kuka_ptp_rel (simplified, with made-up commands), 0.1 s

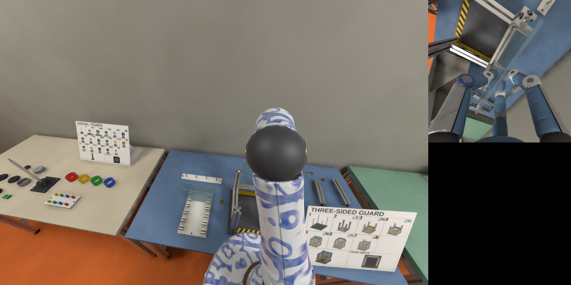R joints -41 26 -51 100 21 67 -17, 490 10 314, -5 0 -100, 100 0 -5, 2, tips 0 -11 147, 6 5 145, -5 5 146. Torso joints 583. Base. Camera 22 164 854, 73 12 -67, 16 -99 0

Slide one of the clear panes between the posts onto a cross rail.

PTP_REL {A1 1.03, A2 1.49, A3 1.14, A4 0.90, A5 1.12, A6 -1.91, A7 -0.88}
GRIP(0.0)
